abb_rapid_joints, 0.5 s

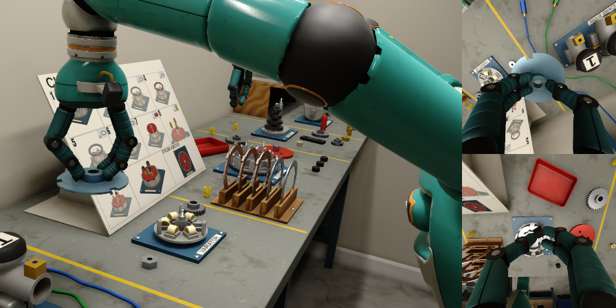R joints 143 70 -101 69 112 -93 120, 619 -302 177, 7 -2 -100, -4 -100 1, 7, tips 0 -12 144, 12 14 146, -12 11 146. L joints 146 69 -110 59 -62 96 65, 618 350 182, 0 -1 -100, 65 76 -1, 19, tips 0 19 144, 12 -18 145, -12 -17 145. Torso joints 341. Base. Camera 277 854 406, 27 -91 -30, -95 -31 10
T_ROB_R: MoveAbsJ [143.5,69.9,-101.2,69.5,111.7,-93.2,119.7], vmax, fine, tool0;
T_ROB_R: g_MoveTo 7.3;
T_ROB_R: Set_thumb [0.0,-12.2,144.4];
T_ROB_R: Set_index [11.5,13.6,146.2];
T_ROB_R: Set_middle [-11.5,10.9,146.0];
T_ROB_L: MoveAbsJ [146.1,69.2,-110.3,59.0,-61.8,96.0,65.1], vmax, fine, tool0;
T_ROB_L: g_MoveTo 18.8;
T_ROB_L: Set_thumb [0.0,18.6,143.7];
T_ROB_L: Set_index [11.5,-17.6,144.9];
T_ROB_L: Set_middle [-11.5,-17.1,144.6];
Set_torso [341.2];
Set_base [0.0,0.0,0.0];

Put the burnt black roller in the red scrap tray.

T_ROB_R: MoveAbsJ [131.9,59.2,-98.9,43.4,109.3,-89.2,103.3], vmax, fine, tool0;
T_ROB_R: g_MoveTo 0.0;
T_ROB_R: Set_thumb [0.0,-6.0,141.8];
T_ROB_R: Set_index [11.5,6.7,144.5];
T_ROB_R: Set_middle [-11.5,6.9,144.1];
T_ROB_L: MoveAbsJ [146.3,69.3,-110.3,59.2,-61.8,96.1,65.2], vmax, fine, tool0;
T_ROB_L: g_MoveTo 4.1;
T_ROB_L: Set_thumb [0.0,-11.7,128.2];
T_ROB_L: Set_index [11.5,8.1,133.0];
T_ROB_L: Set_middle [-11.5,8.6,131.9];
Set_base [0.1,0.0,0.0];
